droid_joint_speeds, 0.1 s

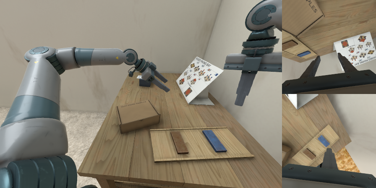R joints 124 17 -100 83 121 -104 78, 593 -73 248, -5 -16 -99, -23 -96 17, 0. L joints 129 61 -119 112 -67 38 -21, 662 233 202, 50 -60 -63, 84 50 19, 76. Torso joints 534. Base. Head 34 31. Camera 143 62 465, 71 47 -52, 55 -83 0

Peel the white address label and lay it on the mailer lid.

[0.00, 0.00, 0.00, 0.00, 0.00, 0.00, 0.00, 0.99, -0.24, 0.30, 0.05, -0.20, 0.07, -0.30, 0.08, 0.41, 0.000, 0.000, 0.000, 0.00, 0.00, 0.00]
